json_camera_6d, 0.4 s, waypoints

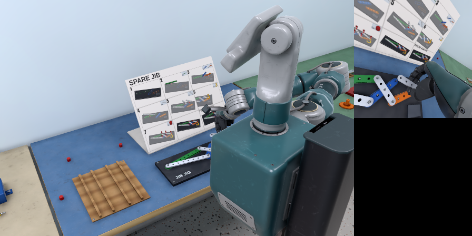R 175 59 1318, 2 84 54, -15 -53 83, 14, tips 15 31 124, 24 60 126, 6 61 125, -10 41 59, -21 41 53. Base. Camera 1615, -2 -85 -53
{"arm": {"position": [0.175, 0.059, 1.318], "rotation": [-0.988, 0.103, -0.117, -0.154, -0.529, 0.834], "gripper": 0.014, "thumb": [0.015, 0.031, 0.124], "index": [0.024, 0.060, 0.126], "middle": [0.006, 0.061, 0.125], "ring": [-0.010, 0.041, 0.059], "little": [-0.021, 0.041, 0.053]}, "base": [0.000, 0.000, 0.000]}

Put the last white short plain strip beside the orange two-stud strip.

{"arm": {"position": [0.177, 0.073, 1.329], "rotation": [-0.989, 0.100, -0.112, -0.148, -0.527, 0.837], "gripper": 0.000, "thumb": [0.016, 0.038, 0.123], "index": [0.023, 0.057, 0.124], "middle": [0.006, 0.058, 0.124], "ring": [-0.010, 0.041, 0.059], "little": [-0.021, 0.041, 0.053]}, "base": [0.000, 0.000, 0.000]}
